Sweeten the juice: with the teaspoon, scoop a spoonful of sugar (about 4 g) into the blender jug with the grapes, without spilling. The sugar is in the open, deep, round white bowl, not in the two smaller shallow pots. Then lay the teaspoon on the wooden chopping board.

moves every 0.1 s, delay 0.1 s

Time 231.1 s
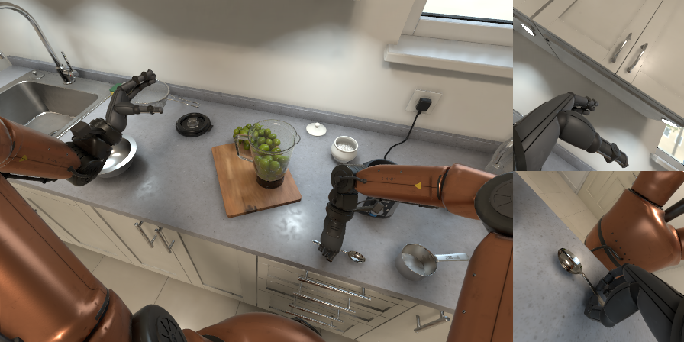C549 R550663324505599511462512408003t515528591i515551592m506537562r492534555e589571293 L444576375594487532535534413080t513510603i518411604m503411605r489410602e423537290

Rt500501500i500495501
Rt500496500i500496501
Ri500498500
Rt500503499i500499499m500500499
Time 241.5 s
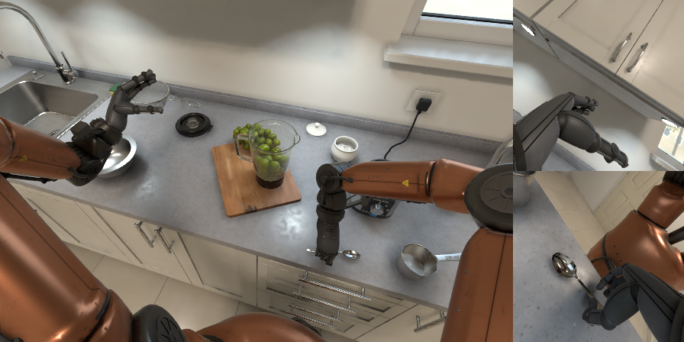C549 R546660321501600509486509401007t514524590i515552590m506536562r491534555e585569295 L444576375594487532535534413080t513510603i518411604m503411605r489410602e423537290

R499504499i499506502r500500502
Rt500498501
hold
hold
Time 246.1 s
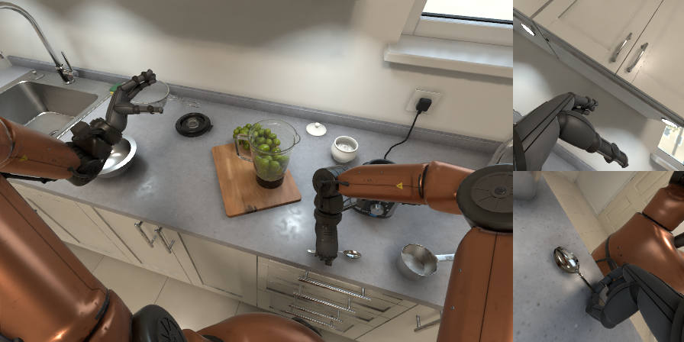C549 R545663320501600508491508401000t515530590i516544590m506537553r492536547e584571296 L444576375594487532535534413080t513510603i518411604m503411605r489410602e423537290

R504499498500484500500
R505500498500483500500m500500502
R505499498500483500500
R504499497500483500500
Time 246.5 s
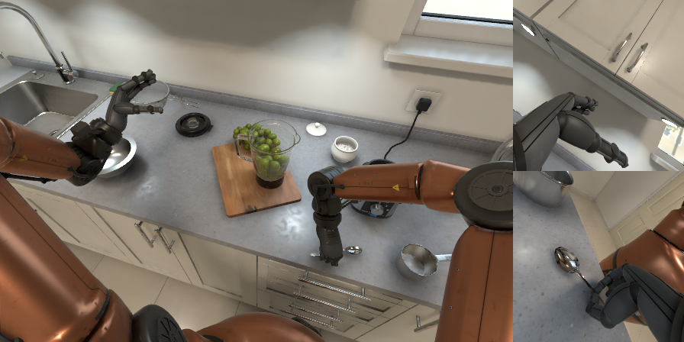C549 R547663320499600509517509402000t515530590i516544591m506537554r492536548e582570297 L444576375594487532535534413080t513510603i518411604m503411605r489410602e423537290

R504500497500482500500
R504500496500482500500
R504499495500483500500
R504499496500483500500
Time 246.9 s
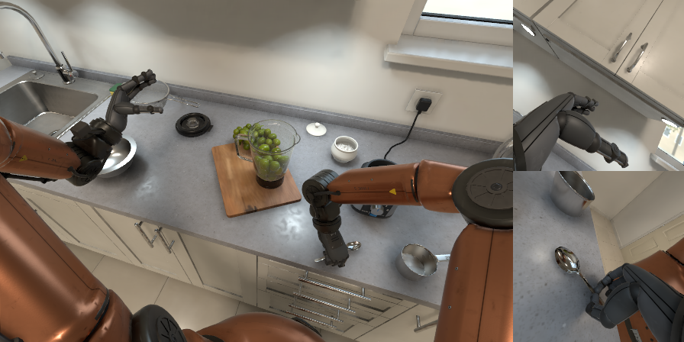C549 R549662318496600508542509410000t515530590i516544591m506537555r492536548e581568297 L444576375594487532535534413080t513510603i518411604m503411605r489410602e423537290

R504500496500483500500
R503500495500483500500
R503500494500483500500
R503500494500483500500
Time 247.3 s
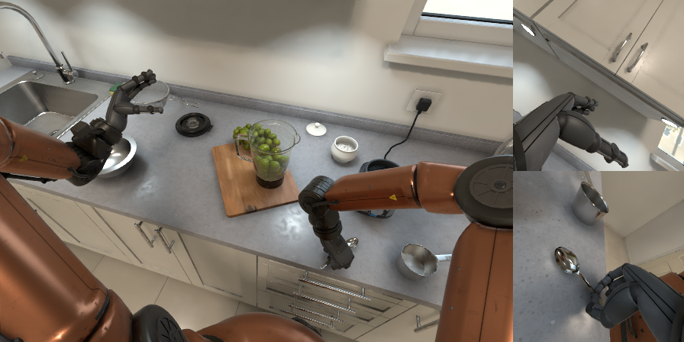C549 R551662316494600507564509424000t515530590i516544591m506537555r492536548e581566296 L444576375594487532535534413080t513510603i518411604m503411605r489410602e423537290

R503499493500483500500
R503499493500483500500
R503500492500483500500
R502500492500483500500
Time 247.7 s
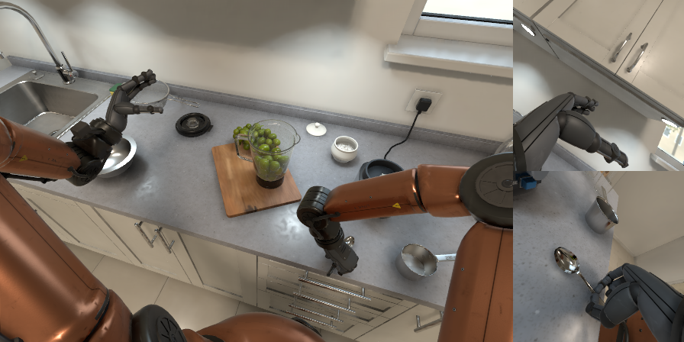C549 R552662313493600505582509443000t515530590i516544591m506537555r492536548e580564295 L444576375594487532535534413080t513510603i518411604m503411605r489410602e423537290

R502500491500483500500e502497497
R502500491500483500500e503497497
R502499490500483500500e502495496
R502500490500484500500
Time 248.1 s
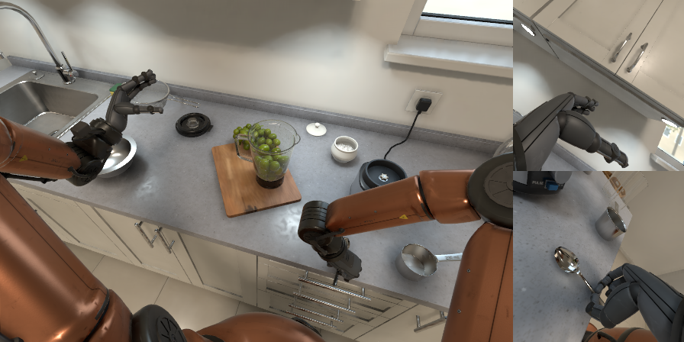C549 R553663309491600503594509466000t515530590i516544591m506537555r492536548e581562294 L444576375594487532534534413080t513510603i518411604m503411605r489410602e423537290

R501501492500488500500
R501502494500492500500
R501503497500496500500
R500502499
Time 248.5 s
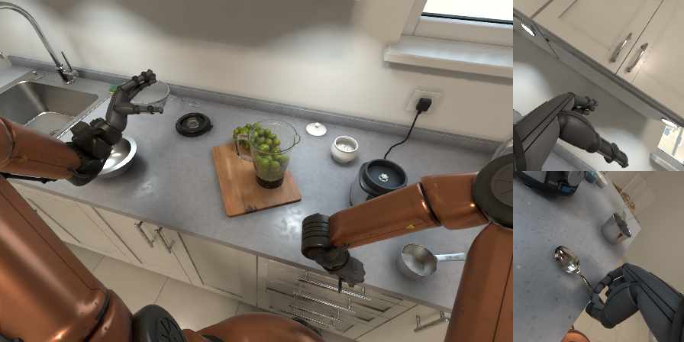C549 R553663306491600502598509482000t515530590i516544591m506537555r492536548e581560293 L444576375594487532535534413080t513510603i518411604m503411605r489410602e423537290

hold
hold
Rt500503499i500498500r500499501
Rt500501500i500499500r500500501
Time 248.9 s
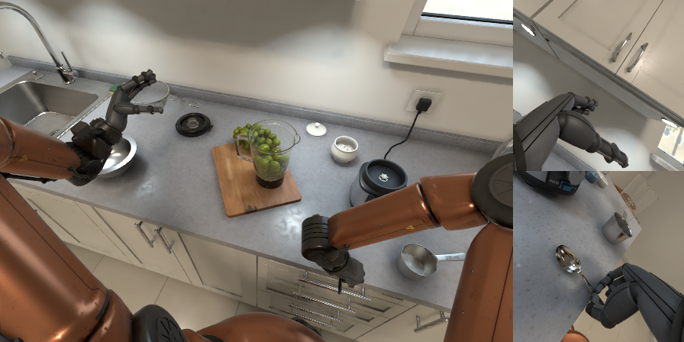C549 R553664306491600502598509482000t515530590i516544591m506537555r492536548e581561293 L444576375594487532535534413080t513510603i518411604m503411605r489410602e423537290

Rt500499500i500501500r500501500
Rt500497500i500503500r500501499
Rt500495500i499505500
Rt499488499i498515500m500499503r500498503
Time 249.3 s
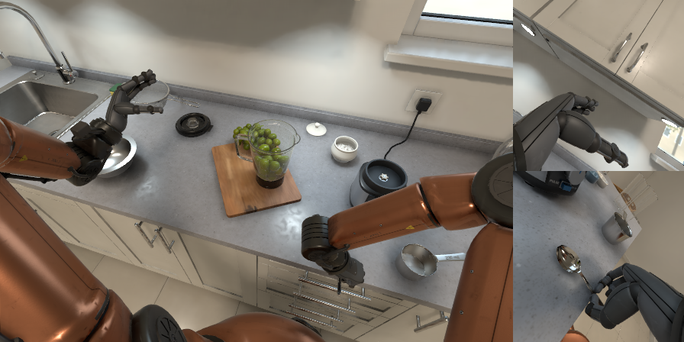C549 R553664306491600502598509482000t515529590i516545591m506537555r492536549e581561293 L444576375594487532535534413080t513510603i518411604m503411605r489410602e423537290

Rt499491500i498513500m500500505r500498505
Rt499494500i499511500r500498506
Ri499506500m499500504
Ri500504500m499500503
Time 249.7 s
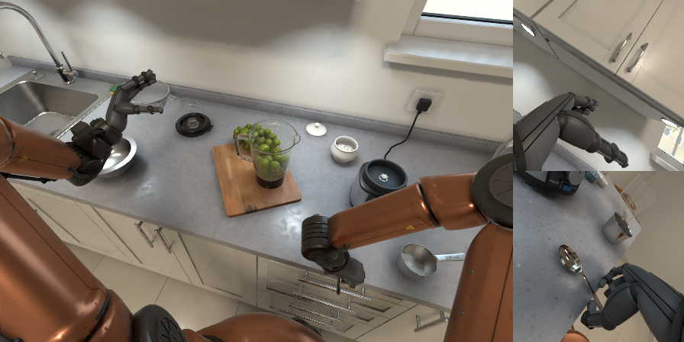C549 R553664306491600502598509482017t514519590i514559591m506537560r492534554e581561293 L444576375594487532535534413080t513510603i518411604m503411605r489410602e423537290

Rr500500501
Ri500502500
hold
R500499500i499500501
hold
R500498500
Ri500499501
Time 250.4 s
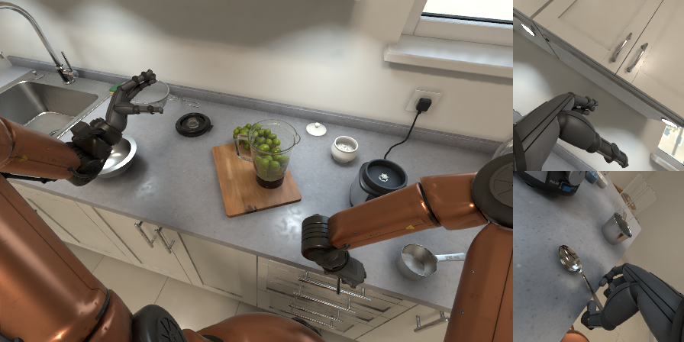C549 R553663306491600502598509482018t514519590i514562591m505537562r492534555e581560293 L444576375594487532535534413080t513510603i518411604m503411605r489410602e423537290

Ri500498500
R500499499
hold
R500499500
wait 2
R500499498501500501500
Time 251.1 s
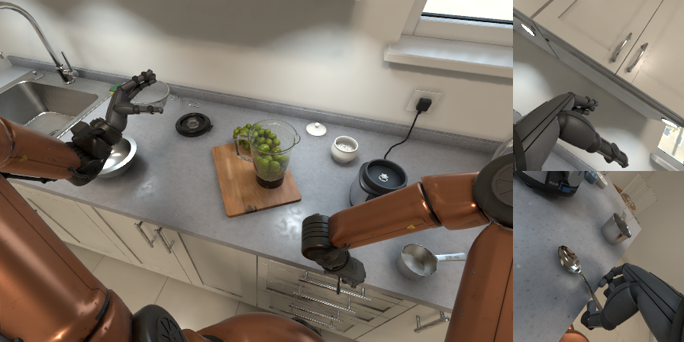C549 R553663306491600502598509482017t514518590i514560592m505537562r492534555e581560293 L444576375594487532535534413080t513510603i518411604m503411605r489410602e423537290

R500499496501500504500
R499499493502500508500
R499500491504501511500
R499500491505502513500
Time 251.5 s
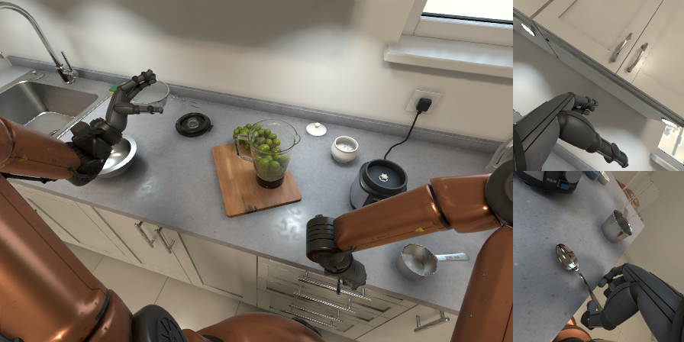C549 R553663305485599503597515483017t514518590i514560592m505537562r492534555e584558290 L444576375594487532535534413080t513510603i518411604m503411605r489410602e423537290

R499501492505502514500
R500502494505501515500
R501502496505501516500
R502502497505501516500e524500475
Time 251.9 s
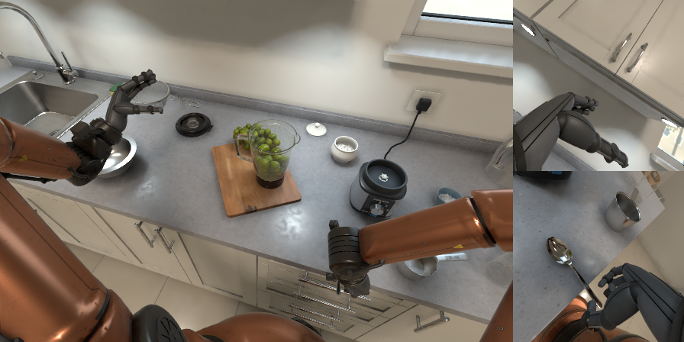C549 R552663302465593511591536482017t514518590i514560592m505537562r492534555e592556281 L444576375594487532534534413080t513510603i518411604m503411605r489410602e423537290

R502502497506502516500
R502503498506502516500
R501503499505501515500
R502503499505501515500
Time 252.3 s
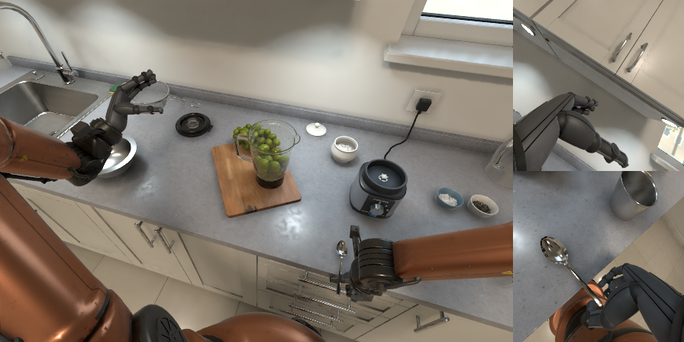C549 R552664301444581519579559484017t514518590i514560592m505537562r492534555e602556271 L444576375594487532534534413080t513510603i518411604m503411605r489410602e423537290

R502503499505502516500
R501503499505502516500
R501502499506502515500e517512478
R501502499506501515500
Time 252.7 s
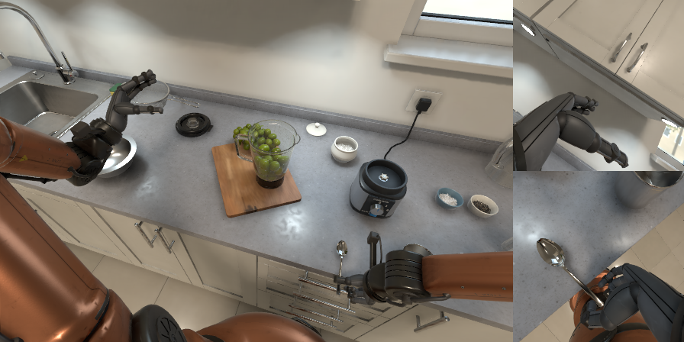C549 R552665301430566525565574487017t514518590i514560592m505537562r492534555e609558262 L444576375594487532534534413080t513510603i518411604m503411605r489410602e423537290

R501502499505501516500
R500502500505502516500
R500502500505502515500e511514488
R500503500505501514500
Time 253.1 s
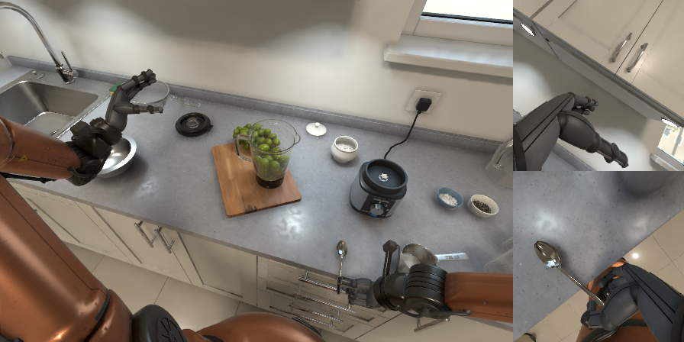C549 R551665301416543532543590493017t514518590i514560592m505537562r492534555e615563255 L444576375594487532534534413080t513510603i518411604m503411605r489410602e423537290

R500503500505501514500
R500501499504501511500
R500499499503501507500
hold
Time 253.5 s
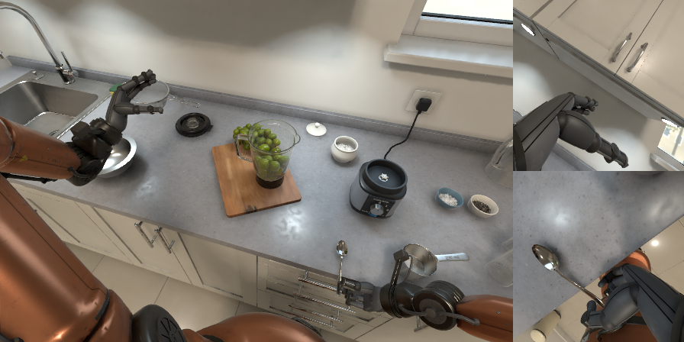C549 R551665301410523536525597498017t514518590i514560592m505537562r492534555e623578242 L443576375594487532534534413080t513510603i518411604m503411605r489410602e422537290

hold
hold
hold
R498500500t501504500i501495500
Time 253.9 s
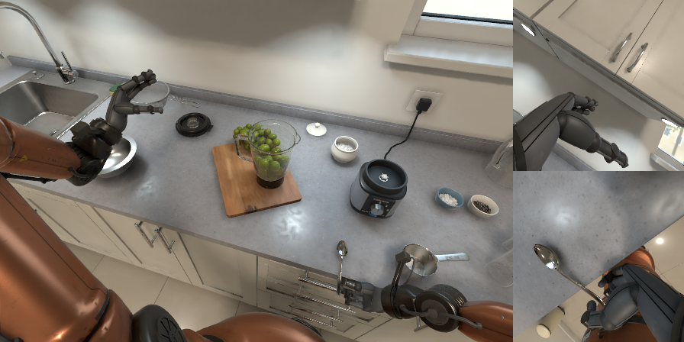C549 R551665301409521537522597499017t514518590i514560592m505537562r492534555e625580239 L444576375594487532535534413080t513510603i518411604m503411605r489410602e423537290

R496500501
R496500502i501495500
R496500502t500503500i500495500
Ri500495500
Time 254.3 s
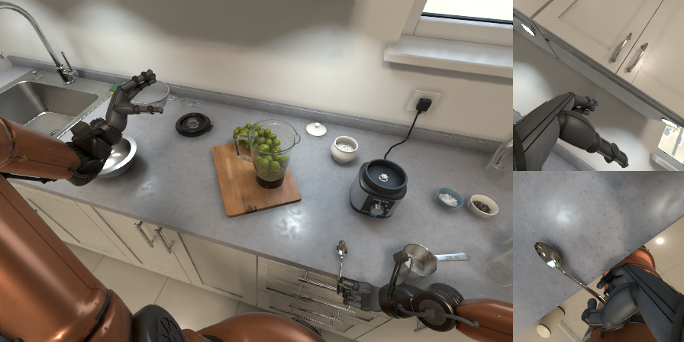C549 R550665302409521537522598499012t515522590i515556592m505537562r492534555e624579242 L444576375594487532535534413080t513510603i518411604m503411605r489410602e423537290

Rt500502500i500495500
Rt500503500i501494500
Rt500503500i501494500
Rt500503500i501494500
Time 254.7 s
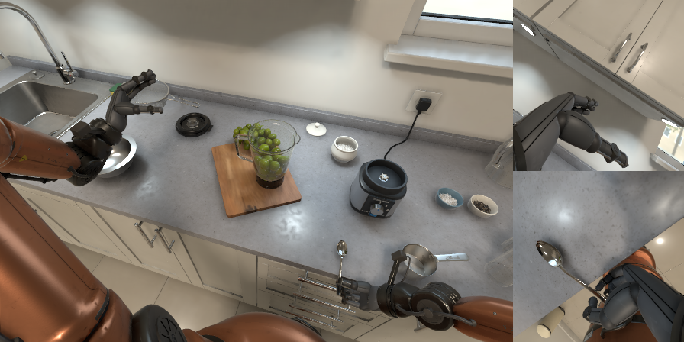C549 R549665302409521537522597499006t515525591i515550592m505537562r492534555e624579243 L444576375594487532535534413080t513510603i518411604m503411605r489410602e423537290

Rt500503500i501494499
Rt500503500
Rt500504500i500497499
Rt500504500
